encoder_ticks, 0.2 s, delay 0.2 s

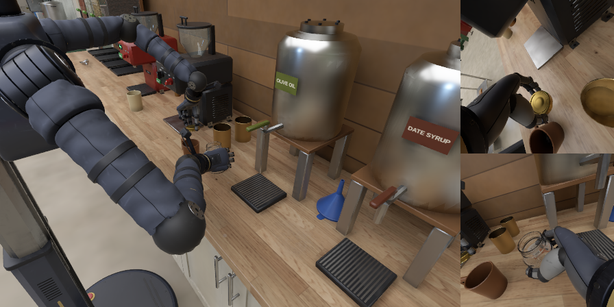R joints 26 47 -71 110 -28 -37 142, 498 -84 1011, 34 73 -60, 93 -34 12, 58, tips 15 11 124, 21 82 125, 4 85 125, -13 87 122, -27 82 109. L joints 92 16 -125 79 90 -82 151, 538 150 1025, -9 -19 -98, 0 -98 19, 52, tips 14 -11 124, 24 -79 125, 5 -78 126, -10 -43 56, -22 -42 51. Torso joints 904. Camera 67 -764 1557, 49 67 -55, 81 -59 0
2348,2583,1235,3300,1725,1625,3662,58,15,11,124,21,82,125,4,85,125,-13,87,122,-27,82,109,3094,2234,627,2952,3073,1120,3768,52,14,-11,124,24,-79,125,5,-78,126,-10,-43,56,-22,-42,51,904

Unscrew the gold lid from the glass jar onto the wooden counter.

2228,2566,1383,3166,1651,1983,3718,43,18,55,112,20,59,121,4,73,123,-12,80,122,-26,80,109,2967,2300,667,2954,2824,1074,3782,37,19,-56,110,21,-53,119,5,-57,119,-11,-44,55,-22,-42,51,905
